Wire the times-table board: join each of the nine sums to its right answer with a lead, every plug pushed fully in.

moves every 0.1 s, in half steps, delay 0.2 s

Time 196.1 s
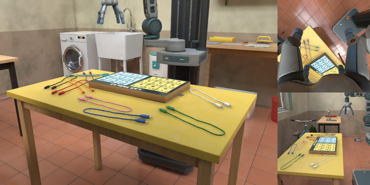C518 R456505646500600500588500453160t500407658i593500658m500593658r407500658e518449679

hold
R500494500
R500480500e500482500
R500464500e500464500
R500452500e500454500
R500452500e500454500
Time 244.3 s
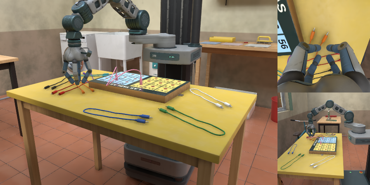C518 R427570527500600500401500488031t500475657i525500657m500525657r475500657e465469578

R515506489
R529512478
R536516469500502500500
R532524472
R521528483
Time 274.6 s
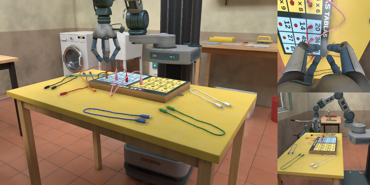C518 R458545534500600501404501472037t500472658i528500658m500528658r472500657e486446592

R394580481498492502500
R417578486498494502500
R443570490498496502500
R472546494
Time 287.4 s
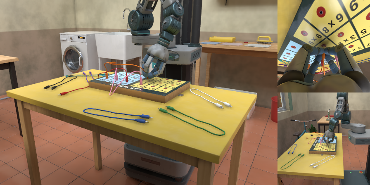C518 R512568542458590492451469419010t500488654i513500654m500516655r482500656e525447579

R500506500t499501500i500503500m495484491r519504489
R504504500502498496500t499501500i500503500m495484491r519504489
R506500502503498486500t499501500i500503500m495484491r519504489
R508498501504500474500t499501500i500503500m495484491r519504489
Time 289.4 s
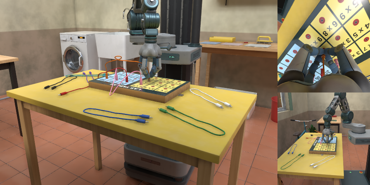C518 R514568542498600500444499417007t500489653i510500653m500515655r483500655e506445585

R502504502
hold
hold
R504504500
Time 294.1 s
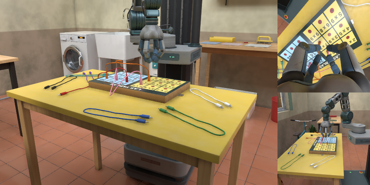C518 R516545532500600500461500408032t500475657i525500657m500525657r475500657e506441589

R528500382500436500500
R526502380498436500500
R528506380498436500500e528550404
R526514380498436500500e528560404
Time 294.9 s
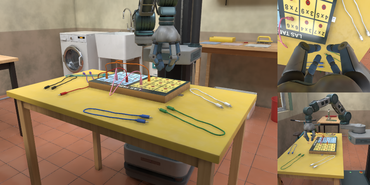C518 R527547485500600501545501411032t500475657i525500657m500525657r475500657e517458552

R518578411496454502500
R512568439496470502500
R506544470496484500500
R501522488
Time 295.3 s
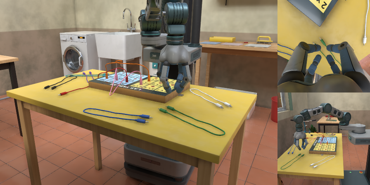C518 R532564461499600501579501439032t500475657i525500657m500525657r475500657e526482529

R500508496498500500500
R500504500
R500502500
hold
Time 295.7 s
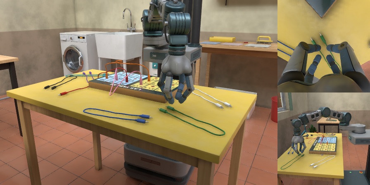C518 R533569458500600500582500442032t500475657i525500657m500525657r475500657e526485528

hold
hold
hold
R499502508
R495506518
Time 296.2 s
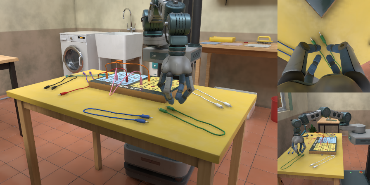C518 R533569458499600500582500442032t500475657i525500657m500525657r475500657e526485528

R492512533500502498500
R491518545
R493524539
R496530524
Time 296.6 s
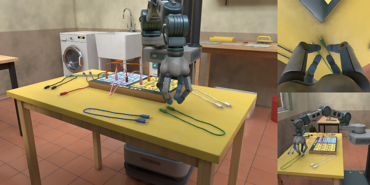C518 R532571463500600500581500441032t500475657i525500657m500525657r475500657e525482530

R499528510
R498520504
R500512502
R500510500
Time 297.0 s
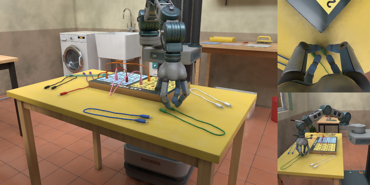C518 R531577468500600500581500441032t500475657i525500657m500525657r475500657e522481533

R500512500e498514498
R500510500t500505500i496500500m500495500r505500500
Rm500491500
Rt500505500i496500500m500496500r505500500
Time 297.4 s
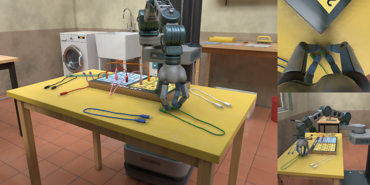C518 R531579468500600500581500441032t500475657i525500657m500525657r475500657e522482532

R500500500t500505500i496500500r505500500
Rt500500499i496500501m500502500r500500499
R500498500t500499500i496500501
R500496500t500503499i498500499m500496498r505500498
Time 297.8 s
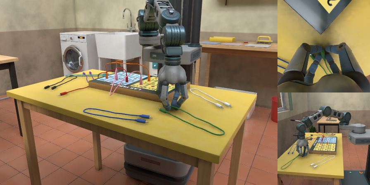C518 R531579468500600500581500441023t500480658i521500657m500522658r479500658e522483533

R500490500t500509497i492500495m500488495r513500495
R500486500t500513495i486500492m500482492r519500492
R500484500t500511495i486500492m500481491r518500491
R500482500t500506497i490500494m500481490r517500491
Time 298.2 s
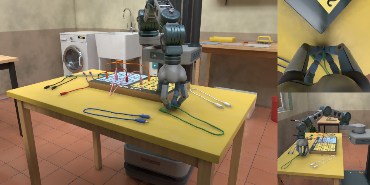C518 R531578468500600500581500441017t500484656i515500656m500520657r483500656e522483533

R500480500t500501499i496500497r518500490
R500480500t500502498i495500497m500483491r516501492
R498488500r515501492
Rr515501492
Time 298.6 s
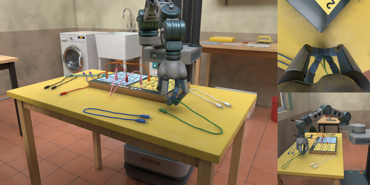C518 R531574468500600500581500441011t500490653i509500652m500519657r484500656e522480533

R500500500
hold
hold
hold
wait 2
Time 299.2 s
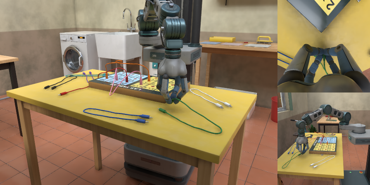C518 R531573468500600500581500441011t500489653i510500652m500519657r484500656e522480534

R500492500
R500482500
R500456504500502502500t500502500i497500499m500487494r512500494
R499432512498508504500t500496503i506500503m500496498r503500499
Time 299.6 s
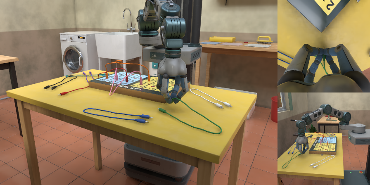C518 R531571468500600500581500441011t500489653i510500652m500519657r484500656e522479534

R500414530494524506500t500495503i507500504m500497499r502500500
R502408552491540511500i506500503r502500499
R503408570485552515500t500502498i497500498m500489495r509500495
R503416580481560517500t500508496i489500494m500483491r516500491
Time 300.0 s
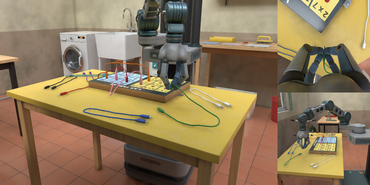C518 R531557472497600497573500432016t500485656i515500655m500521657r483500657e522470539

R502438584479566515500t500508496i487500493m500482491r517500491e510442592
R500464584477566516500i490500495
R498488584475564514500i493500496
R501506580471562512500
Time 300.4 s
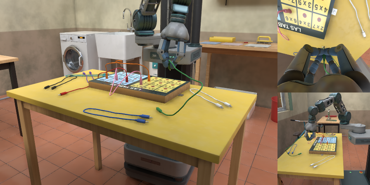C518 R531542488482598487537494407010t500491653i510500652m500519657r484500656e524454559

R499528574471558510500
R498548562474548506500
R499566540484532503500
R499574522492516503500
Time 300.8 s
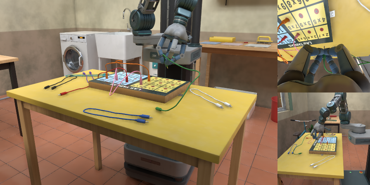C518 R530545504467592477497475403010t500490653i510500653m500519657r484500656e527449572

R501574508496506500500
R500564502
R500542500
R500520500
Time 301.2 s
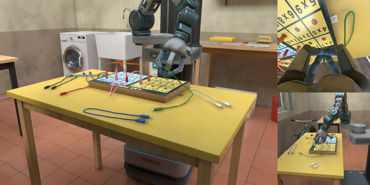C518 R530560508463590476486469406010t500490653i510500653m500519657r484500656e531453571

R500508500
hold
hold
hold
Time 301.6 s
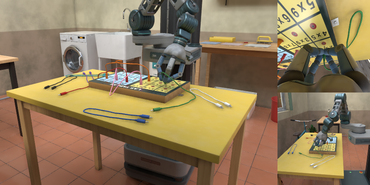C518 R530564508463590476486469406010t500490653i510500653m500519657r484500656e533456569

hold
hold
hold
R502506504
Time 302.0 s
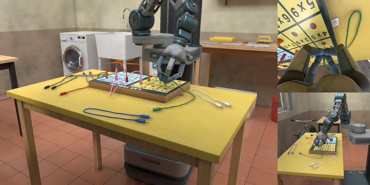C518 R530564508464590476486469406010t500490653i510500653m500519657r484500656e532456569

R504512504
R500512502
R496510498
R492510497
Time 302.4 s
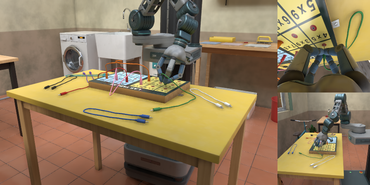C518 R530566509463590476486469406010t500490653i510500653m500519657r484500656e533456568

R494510494
R496508496
R496506498
R498506500
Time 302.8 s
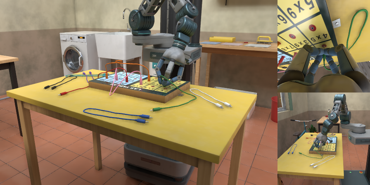C518 R529568508464590476486469406010t500490653i510500652m500520657r484500656e533458567

R500506500502500500500
R502504502507500491500
R504500504513500481500m500483491
R506498504518500473500e454494503
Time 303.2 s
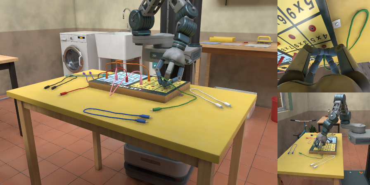C518 R529568508464590477486470406010t500491653i510500652m500520657r484500656e533458567

R508496503520500469500
R506498504515500479500t500504498i493500497m500482491
Rt500504498
hold
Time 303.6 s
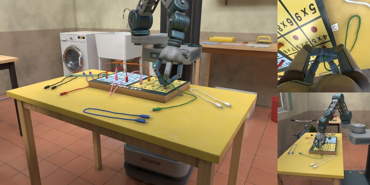C518 R530567509481597488481484403011t500490654i510500652m500519657r485500656e525456567

R504502502502498498500
hold
hold
hold
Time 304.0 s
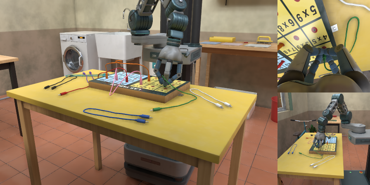C518 R530567509483598489481486403011t500490654i510500653m500519657r485500656e523456567

R504502502509500485500
R504502502518500475500
R500502500516500475500
R500504502513498481500
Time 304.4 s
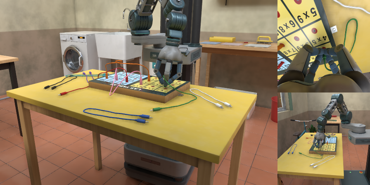C518 R531567509489599493480491402011t500490654i510500653m500519657r485500656e522456566

R502506504
R502508502504500496500
hold
Rr515500492
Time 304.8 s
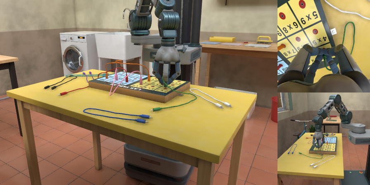C518 R531567509499600500480500402010t500490654i510500653m500519657r485500656e516457564

hold
hold
R506504506
R511504507
R513504509
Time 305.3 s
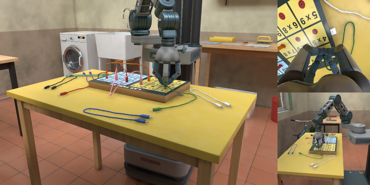C518 R531567509499600500480500402010t500490654i510500653m500519657r485500656e516457564

R513506509
R509508507
R504510506i492500496
R502512504
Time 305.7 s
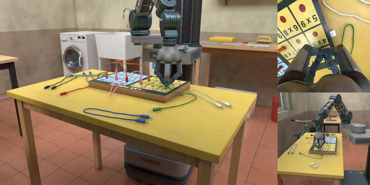C518 R532567510499600500480500402010t500490654i510500653m500519657r486500655e517457564

R500512502
R496512500
R492512499
R490512497502500498500
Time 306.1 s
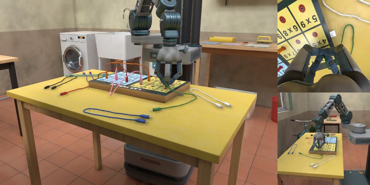C518 R533568510499600500480499402010t500490654i510500653m500519657r486500655e517457564

R490510497
hold
R500506500
hold
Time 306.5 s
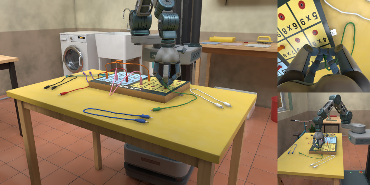C518 R531568509500600500480500402010t500490654i510500653m500519657r486500655e516458563

hold
hold
R498504502t500510494i484500490m500474485r522500487
R496504504t500518488i473500479m500462473r534500475
R496508504t500519487i471500477m500461471r535500473
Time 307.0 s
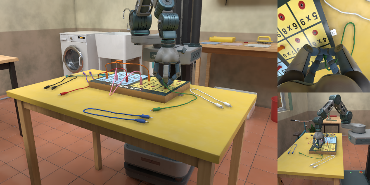C518 R531568509500600500480500402010t500490654i510500653m500519657r486500655e516458563

R498510504m500461471r535500473
R500516504
R500522504
R498526504
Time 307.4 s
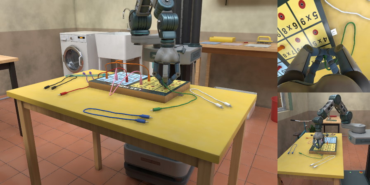C518 R531569509500600500480500402008t500491653i509500652m500518656r488500655e515458563

R498532504
R498536504
R500532502
R500536502
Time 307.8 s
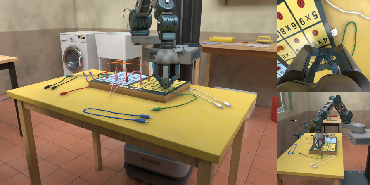C518 R531570510500600499480499402007t500492653i509500652m500518656r488500654e516459563

R500538502
hold
R500534502
R500526502
R500518502
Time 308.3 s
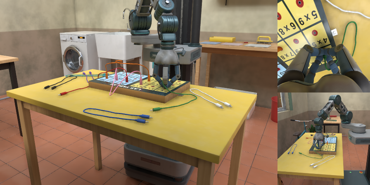C518 R531571510500600498479498402007t500492652i509500652m500518655r488500654e516459562

R500512502
R500510502
R500508502
hold
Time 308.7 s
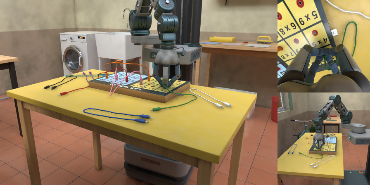C518 R531571510500600499480499402007t500492653i509500652m500518656r488500654e516458563

hold
R500502502
R500498502
R500498502
Rt500516489i474500480m500464474r532500476
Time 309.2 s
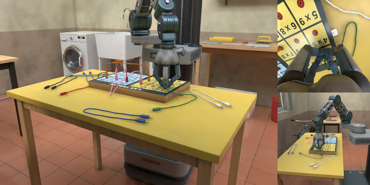C518 R531570510500600500480500402007t500492653i509500652m500518656r488500654e516458563

R500498502i473500480m500463474r533500475
Rt500518488i471500478m500461472r534500473
Rt500517488m500462472r534500474
Rt500510493i480500486m500470481r525500483
R500500502t500497501i498500499m500489494r506500496
Rt500487504i512500504m500503500r491500502
Rt500487505i513500505m500505501r489500503
Rr488500503
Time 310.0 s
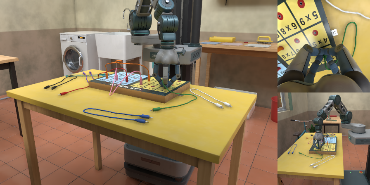C518 R531570510500600500480500402011t500489653i511500653m500519656r487500655e516458563

Rm500504502r493500502
R498496496m500503501r498500500
R498492494t500506500i496500500m500497501r505500500
R496490494m500495500r511500500
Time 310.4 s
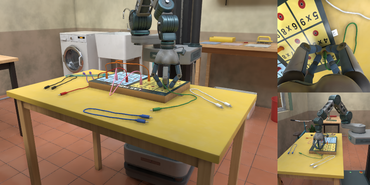C518 R531570510500600500480500402026t500478658i522500657m500523658r476500658e516458563

R496490494t500506500i495500500m500494500r505500500
Rt500504500i495500500m500494500r506500500
Ri496500500m500495500r503500500
Rt500503499i497500499m500497499r505500499
